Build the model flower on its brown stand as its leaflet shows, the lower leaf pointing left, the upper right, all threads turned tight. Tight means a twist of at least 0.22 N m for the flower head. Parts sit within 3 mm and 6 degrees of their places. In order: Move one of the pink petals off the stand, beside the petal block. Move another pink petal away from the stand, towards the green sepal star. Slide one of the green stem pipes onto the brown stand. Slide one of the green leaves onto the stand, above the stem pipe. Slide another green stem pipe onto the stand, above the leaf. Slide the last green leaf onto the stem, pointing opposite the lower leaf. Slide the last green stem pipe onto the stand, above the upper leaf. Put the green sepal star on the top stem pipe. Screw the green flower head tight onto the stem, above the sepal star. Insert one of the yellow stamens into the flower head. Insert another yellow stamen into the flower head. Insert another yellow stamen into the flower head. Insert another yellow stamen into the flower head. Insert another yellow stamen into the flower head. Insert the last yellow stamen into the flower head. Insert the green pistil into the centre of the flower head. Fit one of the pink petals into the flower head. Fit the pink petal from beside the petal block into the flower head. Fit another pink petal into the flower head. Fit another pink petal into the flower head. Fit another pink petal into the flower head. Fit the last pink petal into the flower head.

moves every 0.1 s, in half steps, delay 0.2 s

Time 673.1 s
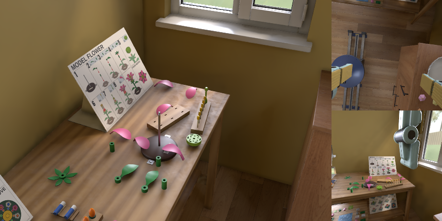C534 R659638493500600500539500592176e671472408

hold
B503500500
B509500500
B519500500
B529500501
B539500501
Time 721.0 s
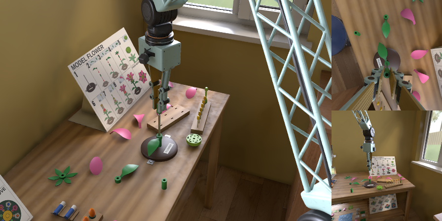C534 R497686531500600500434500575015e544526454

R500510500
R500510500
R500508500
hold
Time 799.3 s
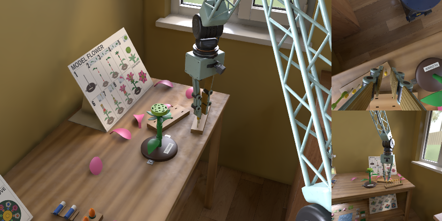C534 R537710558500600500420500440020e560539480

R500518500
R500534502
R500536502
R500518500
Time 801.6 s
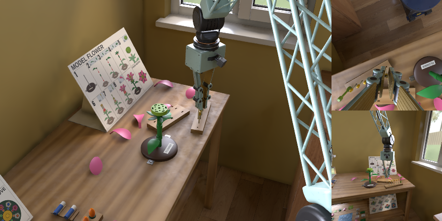C534 R537696558499600501420500440008e562532473

R457396469496494499500
R434412452498492498500
R416438439498490498500
R406456430498488500500
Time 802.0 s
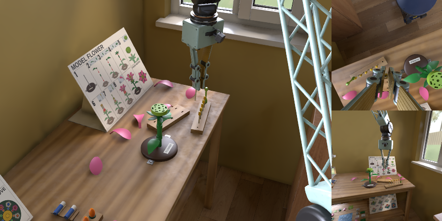C534 R529674552500600501422500437008e562523459

R402470428496488501500
R400472427498488502500
R404476430498488502500
R411484434497490504500
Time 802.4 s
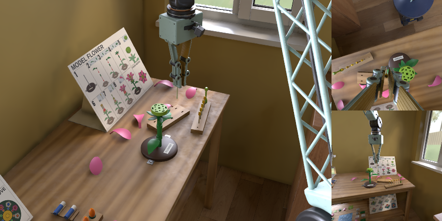C534 R509666538501600502428502431008e554519447

R438508453495494503500
R466532475495496503500
R487534493
R496514497
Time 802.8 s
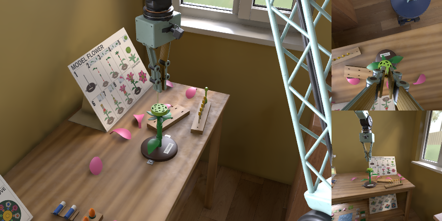C534 R496666528502600501431502427008e548518443

hold
hold
R500502500
R500504500
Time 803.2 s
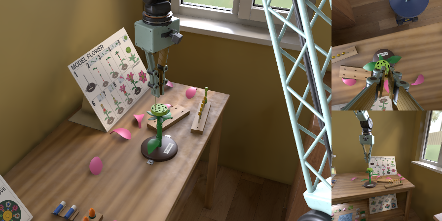C534 R496668527500600500432500427008e548519444

R500506500
R500508500
R500510500
R500512500
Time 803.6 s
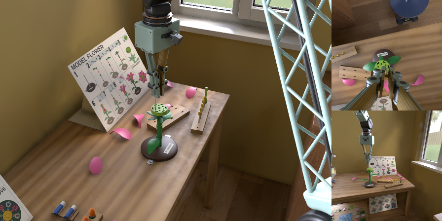C534 R496669527500600500432500427008e548519444

R500512500
R500512500
R500512500
hold
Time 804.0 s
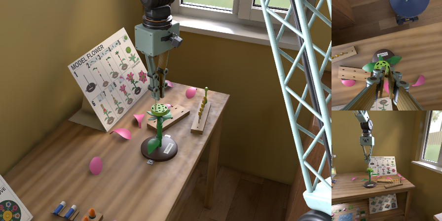C534 R496671527500600500432500427008e547520445

R500502500502500500500
hold
hold
R500500500500500500510
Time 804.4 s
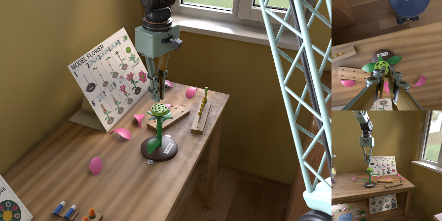C534 R496673527500600501432501427008e547520445

R500500500500500500508
hold
hold
hold
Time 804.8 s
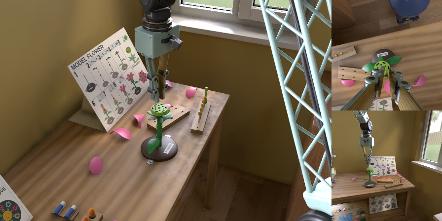C534 R496673527500600501432501427017e547520445

hold
hold
hold
R504474503
R511452508
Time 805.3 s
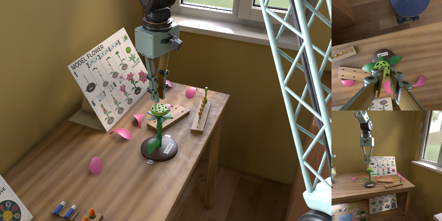C534 R496673527500600501432501427016e547520445

R539452532500504500500
R566478560498508500504
R588506581498510500500
R595522586500512500500
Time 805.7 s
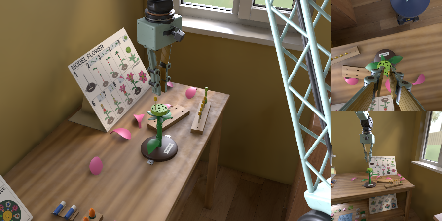C534 R500665531500600501430501428016e552518445

R596532584500512500500
R592538581500510498500
R585548574502510498500
R576562568502508498500
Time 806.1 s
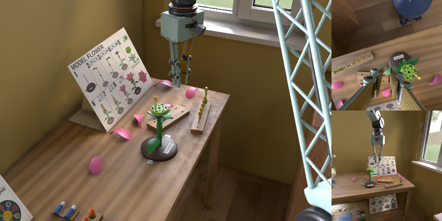C534 R519669548499600499425498434020e559523458

R562574555505506497500
R549580542505506497500
R533584529
R524586521
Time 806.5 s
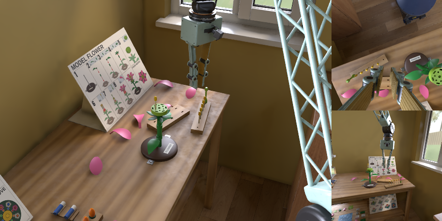C534 R534682561499600498422498438020e563531471

R514586513502502498500
R507582505
R502572502
R500560500
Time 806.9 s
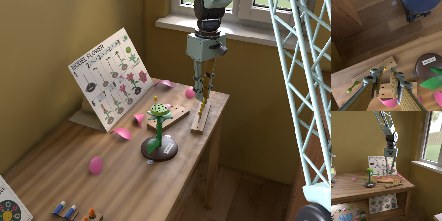C534 R538699565499600499420499440020e562539481

R500536498
hold
hold
hold
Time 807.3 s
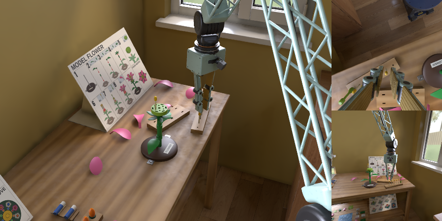C534 R539710565500600499420499440020e561543484

R500520502
R500534500
R500534500
R500516498
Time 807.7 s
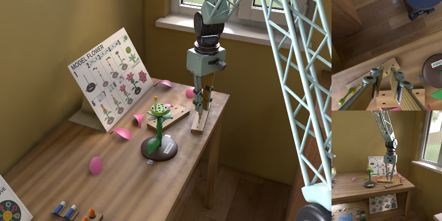C534 R538712565500600500420500440020e561544486

R500506500
hold
hold
R500498500500500500480
